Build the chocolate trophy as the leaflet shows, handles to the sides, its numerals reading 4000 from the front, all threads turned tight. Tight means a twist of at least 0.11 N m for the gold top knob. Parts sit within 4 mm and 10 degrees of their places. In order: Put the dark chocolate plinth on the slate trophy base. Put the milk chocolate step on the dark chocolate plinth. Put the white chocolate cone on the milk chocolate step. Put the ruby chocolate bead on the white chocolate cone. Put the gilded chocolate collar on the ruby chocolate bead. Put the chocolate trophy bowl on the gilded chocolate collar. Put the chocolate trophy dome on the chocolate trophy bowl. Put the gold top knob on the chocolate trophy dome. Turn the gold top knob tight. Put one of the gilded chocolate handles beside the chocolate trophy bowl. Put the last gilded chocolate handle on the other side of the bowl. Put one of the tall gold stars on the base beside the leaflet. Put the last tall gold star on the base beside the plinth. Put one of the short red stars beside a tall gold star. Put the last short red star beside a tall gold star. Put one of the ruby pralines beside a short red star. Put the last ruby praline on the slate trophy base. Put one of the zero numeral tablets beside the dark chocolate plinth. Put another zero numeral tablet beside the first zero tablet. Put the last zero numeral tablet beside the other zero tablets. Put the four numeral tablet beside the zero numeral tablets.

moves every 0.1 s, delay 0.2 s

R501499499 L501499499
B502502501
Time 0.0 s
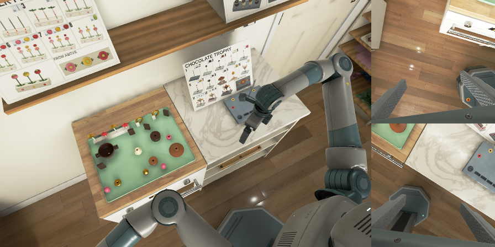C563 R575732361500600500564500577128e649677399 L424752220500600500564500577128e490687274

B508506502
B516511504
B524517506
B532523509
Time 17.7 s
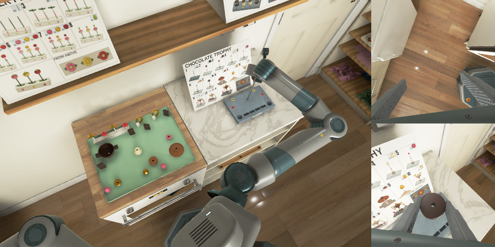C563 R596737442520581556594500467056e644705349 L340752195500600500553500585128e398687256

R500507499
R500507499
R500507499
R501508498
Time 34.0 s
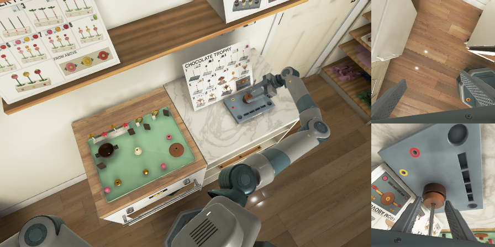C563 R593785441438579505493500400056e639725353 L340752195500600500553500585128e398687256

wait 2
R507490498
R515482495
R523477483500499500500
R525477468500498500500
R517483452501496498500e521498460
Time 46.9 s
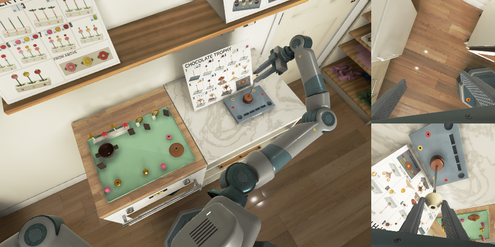C563 R593740441450586503493500400040e638708358 L340752195500600500553500585128e398687256

R501508499
R501509499
R501511498
R501514498500500500500
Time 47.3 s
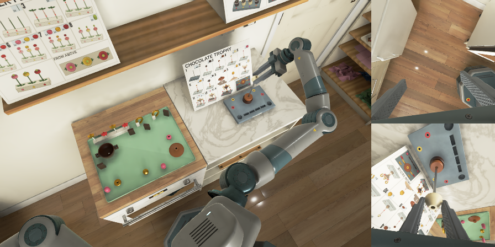C563 R593743441450586503493500400040e639709357 L340752195500600500553500585128e398687256

R501519498
R500525498
R500531499e501512497
R500535499e500514499
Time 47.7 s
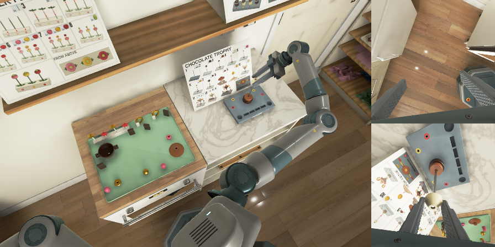C563 R594749441450586503493500400040e639710356 L340752195500600500553500585128e398687256

R501538499e500515498
R500539499e500512498
R501539498e500513497
R501537498e499513499
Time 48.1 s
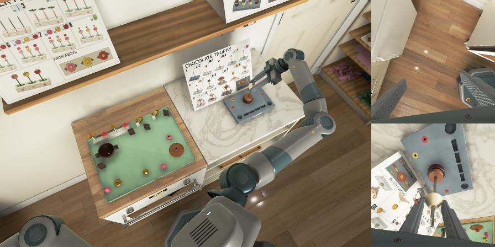C563 R593761441449586503493499400040e640714355 L340752195500600500553500585128e398687256

R501532498
R501526499
R500519499
R500514498
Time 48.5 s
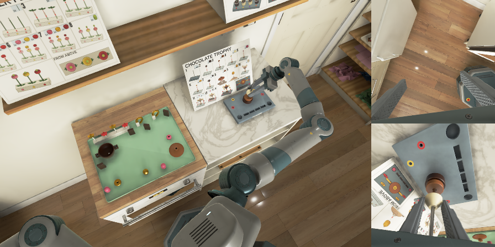C563 R593775441449586503493499400040e640719354 L340752195500600500553500585128e398687256

R500508498
hold
hold
hold
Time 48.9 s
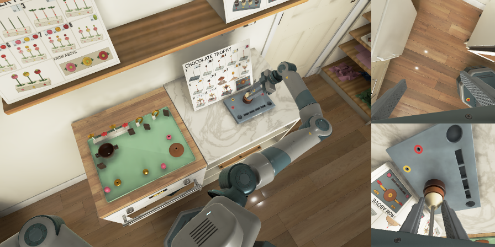C563 R593781441450586503493500400040e639721354 L340752195500600500553500585128e398687256

R501499499500500500511
hold
hold
hold
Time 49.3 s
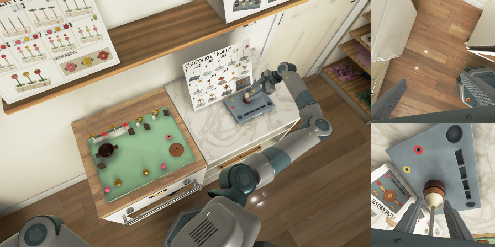C563 R593782441450586503493500400051e639721354 L340752195500600500553500585128e398687256

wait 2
R510495498
R520491496
R529485486
R528482474e514499477
R515481458500499500500e520500462
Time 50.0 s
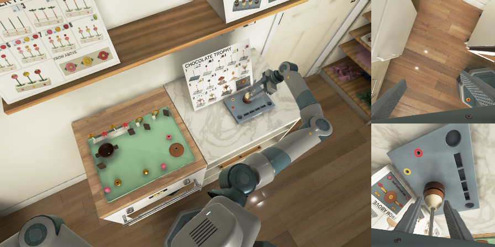C563 R596780441450586503493500400051e640720354 L340752195500600500553500585128e398687256

R497483447500497499500e521500457
R475489447500496499500e517500462
R459494453500494498495e510501476
R446500463500493499500
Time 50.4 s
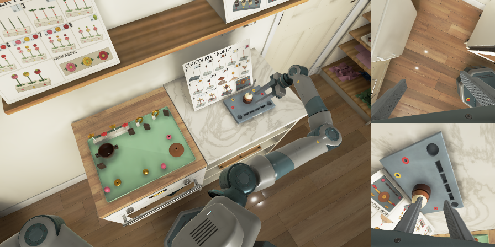C563 R602775428450587503494500400051e646720342 L340752195500600500553500585128e398688256

R441503470500493499500
R438505474500493499500
R437505476500493499500e492499519
R436505477500493499500e490501523
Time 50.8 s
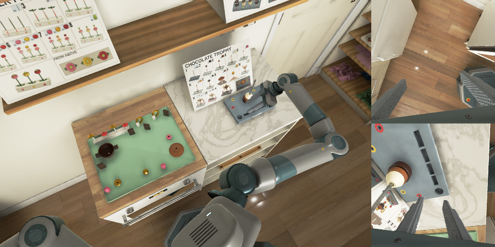C563 R586774415452588500501501400046e649719335 L340752195500600500553500585128e398688256

R436506478500494499500e487500528
R436506478500494499500e485496532
R437506478500493499500e482495536
R437506478500493499500e479495539
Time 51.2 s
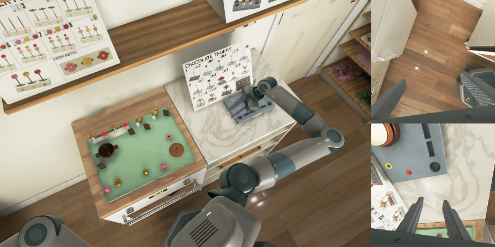C563 R563776407455589497509501400046e646719342 L340752195500600500553500585128e398687256

R437505478500493499500e475496542
R438505478500493499500
R438505479501493499500
R438506479500493499500
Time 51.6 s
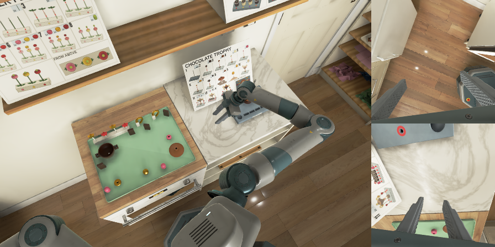C563 R541779400457590493517500401046e639717356 L340752195500600500553500585128e398687256

R438506478500494499500
R438506478500494500500
R438506478500493500500
R438506478500493500500
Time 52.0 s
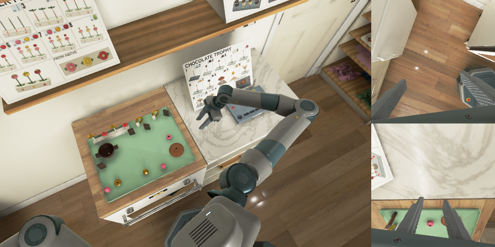C563 R518782394460591490525500403046e626713373 L340752195500600500553500585128e398687256

R438506479500494499500
R441506479
R445505481
R454504484501499501500
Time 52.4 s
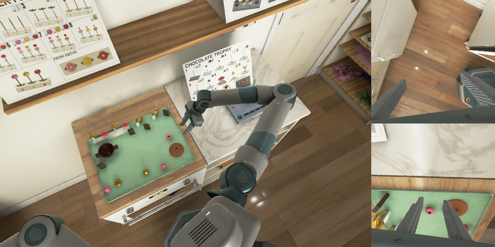C563 R496784387462591486533499406046e606708390 L340752195500600500553500585128e398687257

R465502487e459492516 Le500500500
R480500492
R491499496500500501500
hold
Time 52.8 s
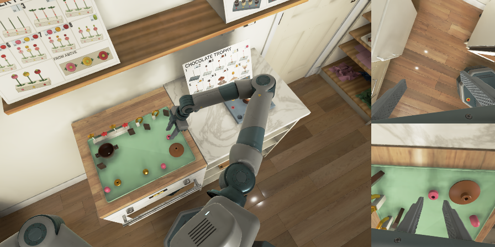C563 R479787382462592486535500406046e587705399 L340752195500600500553500585128e398687257

hold
hold
R501505499
R501512499
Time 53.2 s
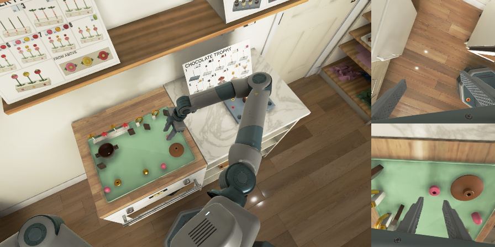C563 R476787381462591486535500406046e584704400 L340752195500600500553500585128e398687257

R501518499
R501519499
R500518499
R501515499
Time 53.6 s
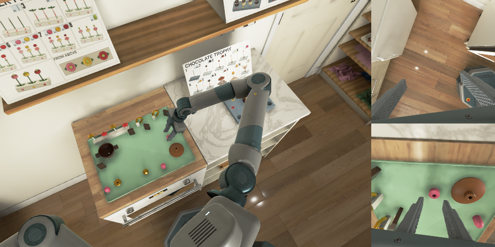C563 R476790381462591486535500406046e583705400 L340752195500600500553500585128e398687257

R500509499
hold
hold
R501498499500500500493
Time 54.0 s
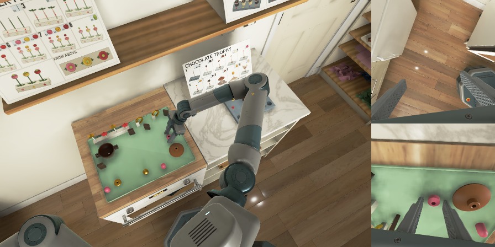C563 R476796381462591485535500406046e582706401 L340752195500600500553500585128e398687257

hold
R500498499500500500493
hold
R500499498501500500493
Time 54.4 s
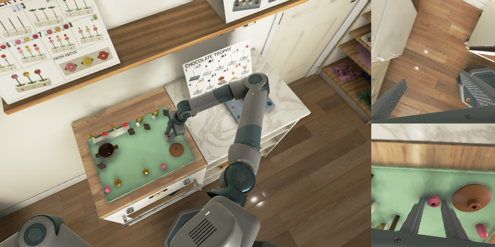C563 R476797381462591485535500406039e582706401 L340752195500600500553500585128e398687257

hold
R501499498500500500493
hold
R500499499500500500493
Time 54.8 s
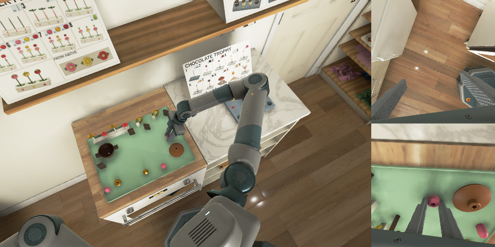C563 R476797381462591486535500406027e582706401 L340752195500600500553500585128e398687257

hold
R500499499
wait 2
R500492499
R501484499
